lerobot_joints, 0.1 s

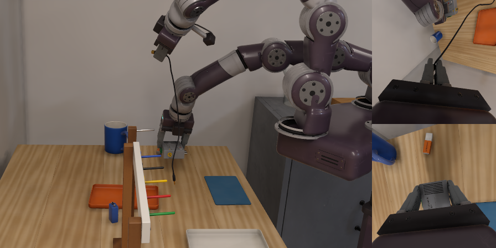R joints -47 75 8 40 -28 51 -81, 526 196 83, 38 -13 -92, -55 -83 -11, 66. L joints 46 -5 15 114 58 50 -53, 416 352 409, 68 -22 -69, -29 79 -54, 10. Torso joints 755. Camera -565 1201 652, 68 -66 -32, -68 -73 6
{"right_j1.pos": -47.3, "right_j2.pos": 74.6, "right_j3.pos": 7.9, "right_j4.pos": 40.4, "right_j5.pos": -28.2, "right_j6.pos": 50.5, "right_j7.pos": -81.1, "right_grip.pos": 70, "left_j1.pos": 46.3, "left_j2.pos": -5.2, "left_j3.pos": 15.3, "left_j4.pos": 113.7, "left_j5.pos": 58.2, "left_j6.pos": 49.8, "left_j7.pos": -52.8, "left_grip.pos": 10, "t1.pos": 755.4}

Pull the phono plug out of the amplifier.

{"right_j1.pos": -48.0, "right_j2.pos": 79.2, "right_j3.pos": 6.8, "right_j4.pos": 37.2, "right_j5.pos": -30.3, "right_j6.pos": 49.1, "right_j7.pos": -83.4, "right_grip.pos": 60, "left_j1.pos": 45.9, "left_j2.pos": 0.6, "left_j3.pos": 14.2, "left_j4.pos": 106.8, "left_j5.pos": 58.8, "left_j6.pos": 48.5, "left_j7.pos": -50.5, "left_grip.pos": 0, "t1.pos": 755.4}
